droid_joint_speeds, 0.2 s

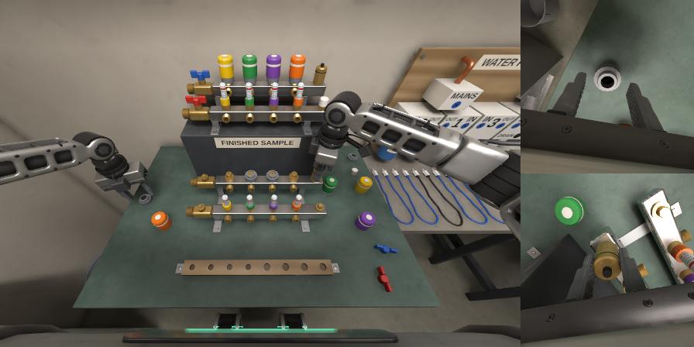R joints 66 39 -72 95 71 -94 163, 463 -179 924, 0 0 -100, -93 36 0, 31. L joints 77 65 -103 86 86 -64 42, 436 400 843, 0 -1 -100, 34 -94 1, 54. Torso joints 463. Base. Head 0 50. Camera 116 0 1332, 64 0 -77, 0 -100 0

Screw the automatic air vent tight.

[0.00, -0.01, 0.00, -0.01, -0.01, -0.02, 0.08, 1.00, 0.00, 0.00, 0.00, 0.00, 0.00, 0.00, 0.00, 0.51, 0.000, 0.000, 0.000, 0.00, 0.00, 0.00]
